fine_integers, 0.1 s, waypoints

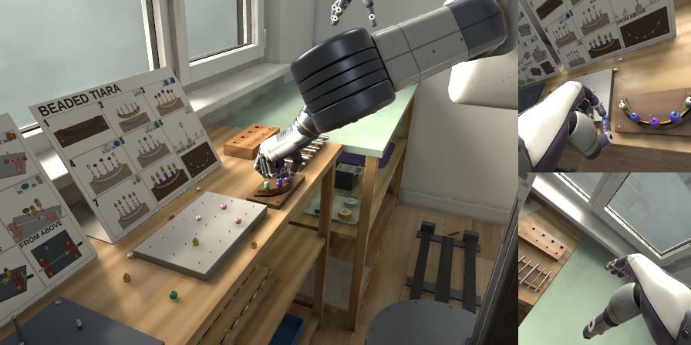R 431 -281 356, 0 0 -100, 100 0 0, 96, tips 15 -12 123, 21 106 124, 4 106 125, -13 107 122, -28 104 102. L 436 248 71, 4 -8 -100, -88 -47 0, 1, tips 17 -35 106, 18 -57 108, 6 -44 64, -10 -42 57, -22 -41 52. Base. Camera 113 969 475, 41 -80 -44, -89 -45 -1
43115,-28098,35573,-22204,-22220,-2,9600,1494,-1205,12306,2111,10565,12424,395,10633,12532,-1255,10668,12163,-2814,10436,10223,43576,24849,7102,26540,-15871,1083,52,1750,-3521,10575,1846,-5713,10755,608,-4434,6414,-1036,-4174,5745,-2171,-4119,5250,0,0,0

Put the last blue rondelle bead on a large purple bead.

43141,-28002,35588,-22208,-22223,5,9600,1492,-1200,12307,2112,10562,12425,393,10631,12533,-1256,10666,12164,-2814,10435,10224,43695,23721,7760,24948,-18123,1085,20,1759,-3791,10457,1850,-5466,10585,603,-4334,6545,-1057,-4197,5711,-2084,-3985,5386,0,-57,-1
